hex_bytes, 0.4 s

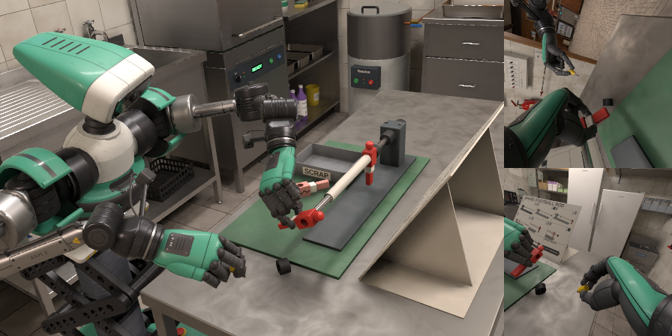R -89 533 670, 44 83 34, 85 -28 -44, 7, tips 15 35 124, 24 57 125, 6 57 125, -10 43 56, -22 42 51. L 25 551 828, 41 86 -29, 57 1 82, 8, tips 15 -30 124, 15 -61 125, 7 -45 63, -10 -43 56, -22 -42 51. Base. Camera 647, -5 46 89, 99 10 0

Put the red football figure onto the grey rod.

800800800800800800FFF800800800800800800800800800800800800800800800800826803800800800FFF800800800800800800800800800800800800800800800800800800
